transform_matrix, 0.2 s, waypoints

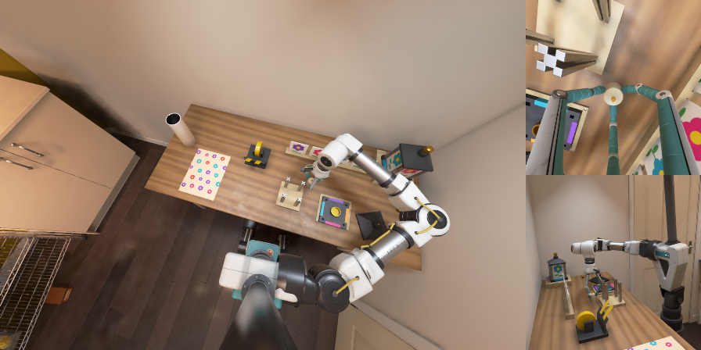R 486 -185 887, 0 0 -100, 97 -26 0, 35, tips 0 -24 200, 21 12 200, -20 12 200. Base. Camera 148 3 1745, 35 7 -93, 19 -98 -1
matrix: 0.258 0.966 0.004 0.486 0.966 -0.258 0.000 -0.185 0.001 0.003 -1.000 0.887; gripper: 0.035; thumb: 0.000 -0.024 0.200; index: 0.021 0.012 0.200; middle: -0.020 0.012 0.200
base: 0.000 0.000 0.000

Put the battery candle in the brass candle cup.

gripper: 0.019; thumb: 0.000 -0.018 0.198; index: 0.013 0.007 0.197; middle: -0.012 0.007 0.197
